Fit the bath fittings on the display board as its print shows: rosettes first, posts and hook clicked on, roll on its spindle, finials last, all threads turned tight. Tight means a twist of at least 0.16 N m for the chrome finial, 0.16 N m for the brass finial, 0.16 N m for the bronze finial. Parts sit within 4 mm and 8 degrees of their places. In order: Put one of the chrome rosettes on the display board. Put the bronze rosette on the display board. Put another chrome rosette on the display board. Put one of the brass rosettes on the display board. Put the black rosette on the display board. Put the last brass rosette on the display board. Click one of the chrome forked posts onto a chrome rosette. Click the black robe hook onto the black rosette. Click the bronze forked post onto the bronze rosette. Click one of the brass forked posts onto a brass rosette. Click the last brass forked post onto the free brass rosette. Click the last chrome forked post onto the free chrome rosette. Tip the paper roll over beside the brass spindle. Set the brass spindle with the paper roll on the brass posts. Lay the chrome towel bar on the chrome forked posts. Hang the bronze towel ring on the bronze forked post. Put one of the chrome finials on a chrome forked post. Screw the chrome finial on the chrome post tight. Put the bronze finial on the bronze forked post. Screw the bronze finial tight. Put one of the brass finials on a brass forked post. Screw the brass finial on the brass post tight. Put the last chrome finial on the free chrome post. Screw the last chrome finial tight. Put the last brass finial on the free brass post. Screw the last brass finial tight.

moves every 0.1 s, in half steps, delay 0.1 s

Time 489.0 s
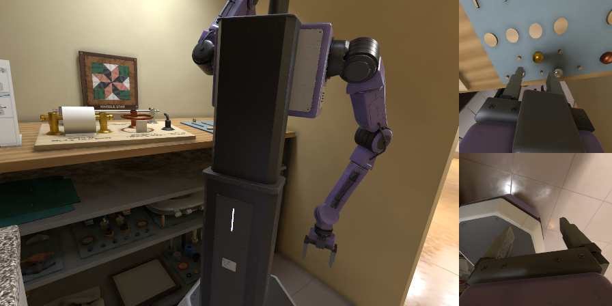C516 R605672457500600500590500456094e629537452 L521531566499600500596501528050e511418506

L607546485500524498500e508522540
L574570491500516498500e519534547
L541576494
L518566499
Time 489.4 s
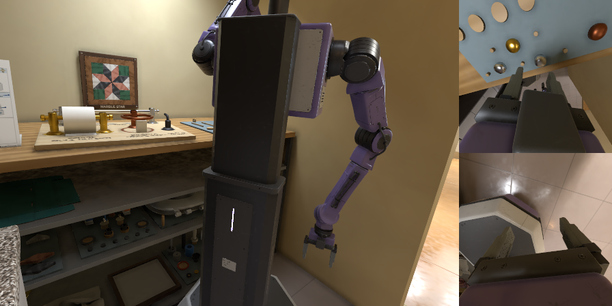C516 R605672457500600500590500456094e629537452 L536536563499600500599501517050e512421511

L506546501500500498500
L502528500
L500516498
hold
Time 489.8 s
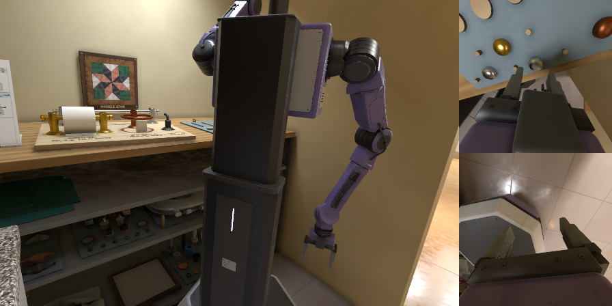C516 R605672457500600500590500456094e629537452 L539545563500600500599500516050e515425516

hold
hold
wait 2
L500528502
L500556502
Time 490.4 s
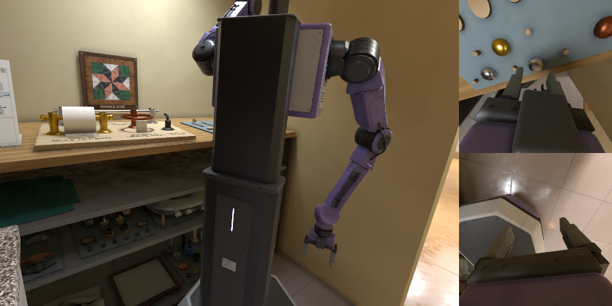C516 R605672457500600500590500456094e629537452 L539545563500600500599500516050e515425516

L500576502
L500578502
L500556502
hold
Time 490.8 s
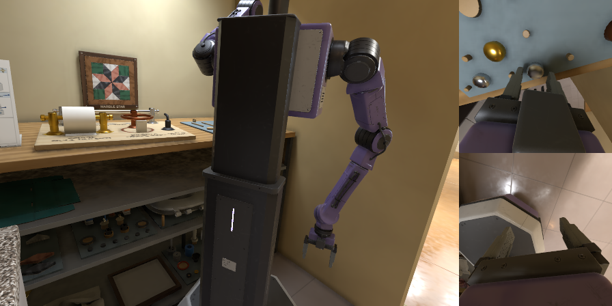C516 R605672457500600500590500456094e629537452 L539555563500600500599500516050e518431521

hold
L498504498500502500460
L498502498500502500460
L500502500500500500462
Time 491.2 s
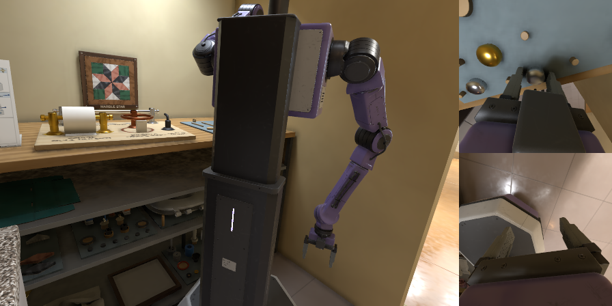C516 R605672457500600500590500456094e629537452 L539558563500600500599500515038e518433523

hold
L500498500
L500478500
L500456500
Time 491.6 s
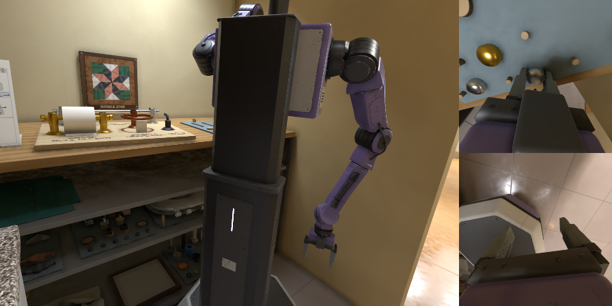C516 R605672457500600500590500456094e629537452 L538558563500600500599500515037e518433523

L500440500
L498438498
L500456500
L500476500
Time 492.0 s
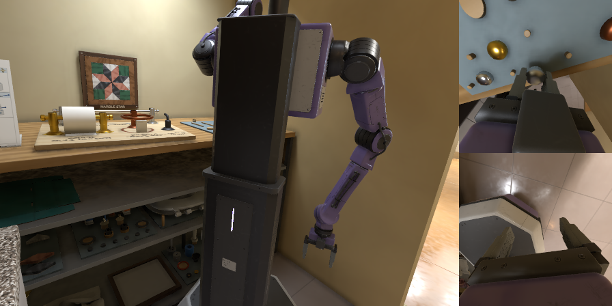C516 R605672457500600500590500456094e629537452 L538549563500600500599500515037e516428519

hold
hold
hold
L475498504500482500500
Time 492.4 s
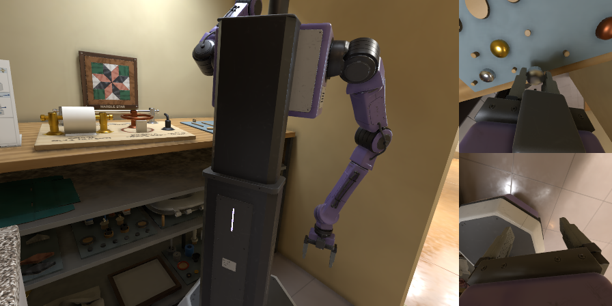C516 R605672457500600500590500456094e629537452 L538547563500600500599500515037e515426517

L448494509500460500500
L417490514500438500500
L398486518500422500500
L388486518500414500500
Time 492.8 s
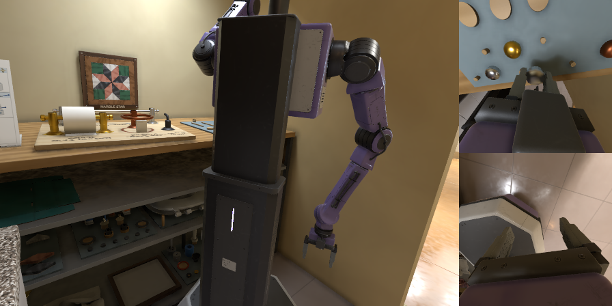C516 R605672457500600500590500456094e629537452 L528546565500600500591500541037e512424517

L384486519500410500500
L382486517500408500500
L383486515500408500500
L383484513500408500500
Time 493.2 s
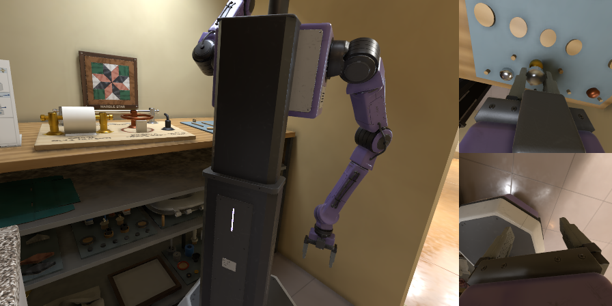C516 R605672457500600500590500456094e629537452 L512544568501600500565499576037e508422517

L383484511500410502500
L381486509498410502500
L382486507498410502500
L382486505500408500500
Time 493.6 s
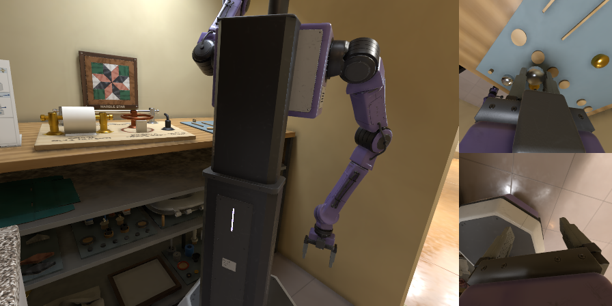C516 R605672457500600500590500456094e629537452 L493541570501600500520500598037e504421518

L382486503500408500500
L383486499500408502500
L383486497500410502500
L383484495500410502500
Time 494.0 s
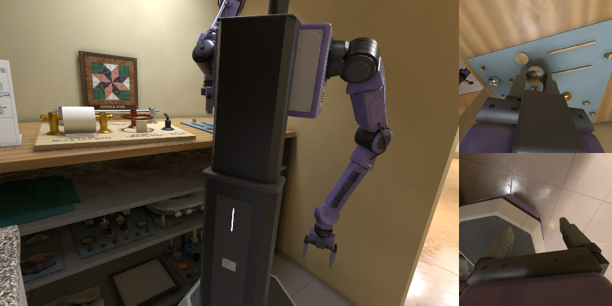C516 R605672457500600500590500456094e629537452 L472538570501600500464500593037e499421521

L384484493500410502500
L382484491500410502500
L383486487500410502500
L383486483500408500500
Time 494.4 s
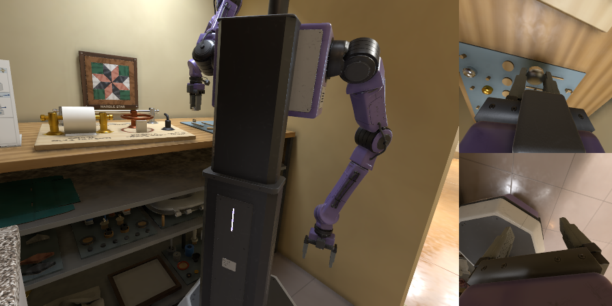C516 R605672457500600500590500456094e629537452 L454535569500600500423500564037e494422524

L384486481500408500500
L382486477500408500500
L382486477500410502500e463520531
L382486475500410502500e461522533
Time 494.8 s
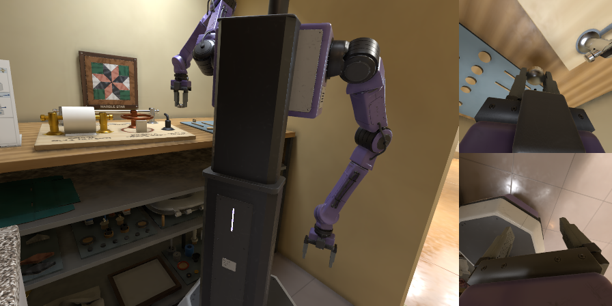C516 R605672457500600500590500456094e629537452 L438533566501600500403501525037e489424527

L384486477500410502500
L388488478500408500500
L390492478500410500500
L400496479498416500500
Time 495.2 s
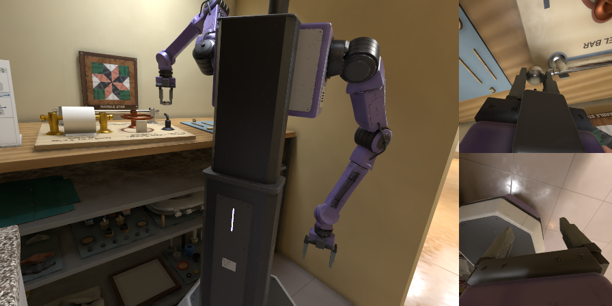C516 R605672457500600500590500456094e629537452 L419531563501600500403501475037e482427533

L412502481498426502500
L436510485500450502500
L459518490500472502500
L480520495
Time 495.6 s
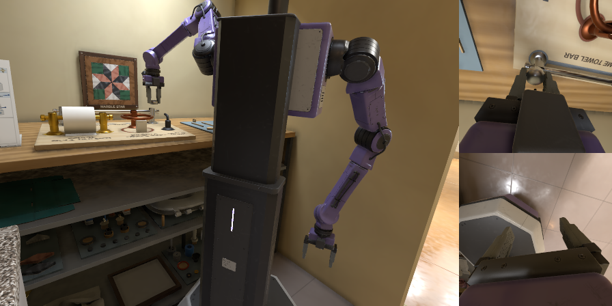C516 R605672457500600500590500456094e629537452 L406531560501600500419500441037e474431536

L492516499
hold
hold
hold
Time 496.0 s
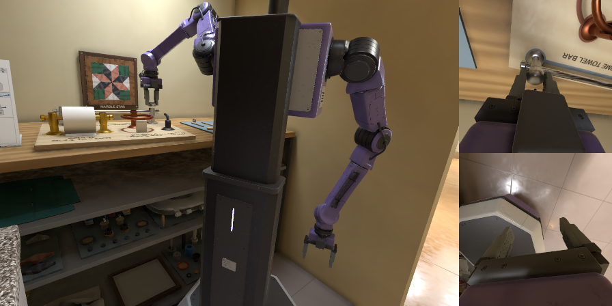C516 R605672457500600500590500456094e629537452 L404533559500600500421500439037e471433537

hold
L500504500
L500506500
L498510500
L500512500
L500516500
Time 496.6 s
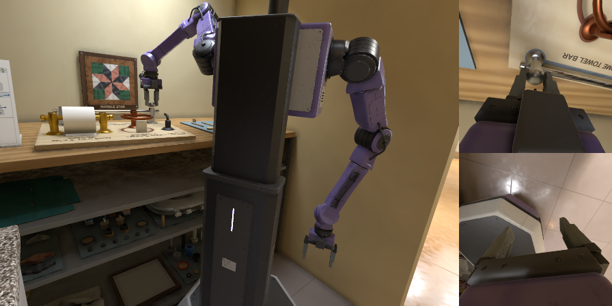C516 R605672457500600500590500456094e629537452 L404534559500600500421500439037e471433537

L500516500
L500518498
L500516498
L500516498
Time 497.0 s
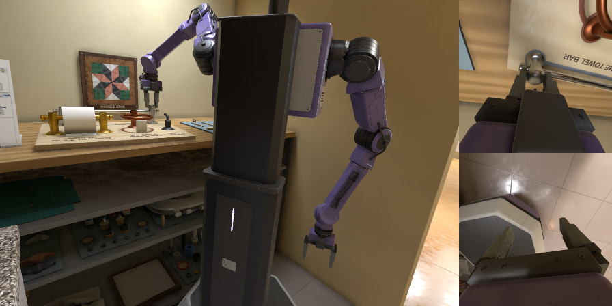C516 R605672457500600500590500456094e629537452 L404536559500600500421500439037e470434538

L500514500
hold
L498504500
hold
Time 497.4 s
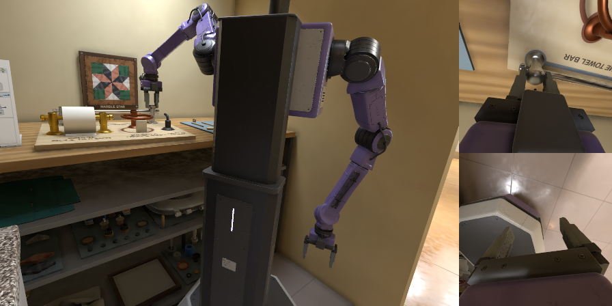C516 R605672457500600500590500456094e629537452 L404536559500600500421500439037e470434538

hold
hold
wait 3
L500506500500508500500
L500506500500544500500
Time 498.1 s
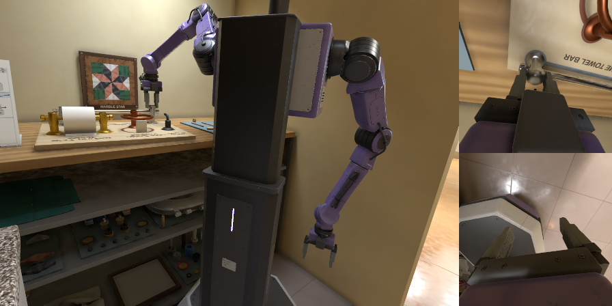C516 R605672457500600500590500456094e629537452 L404536559500600500421500439037e470434538

L500506500500586500500
L500506500500620500500
L500506500500636500500
L500506500500642500500
